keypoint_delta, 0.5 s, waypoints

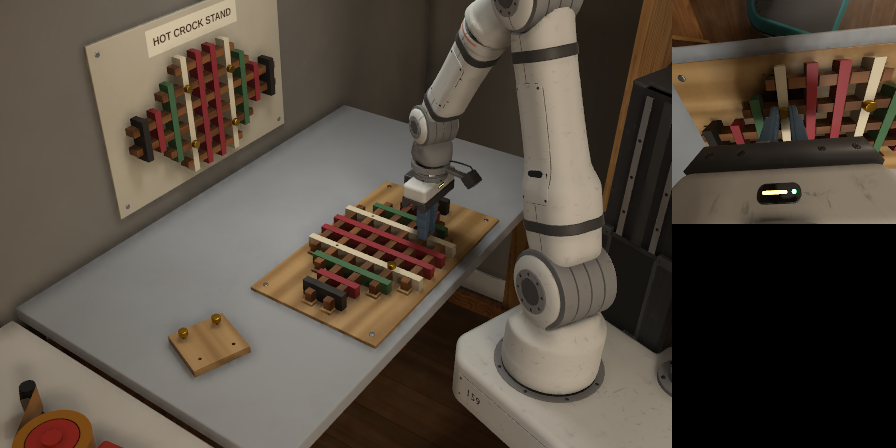R 155 826 1196, -1 100 0, -59 -1 -81, 14. Base. Camera 1671, -1 56 83, 100 2 0

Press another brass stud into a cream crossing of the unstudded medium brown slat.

R500502499507500512492500491 B500500500
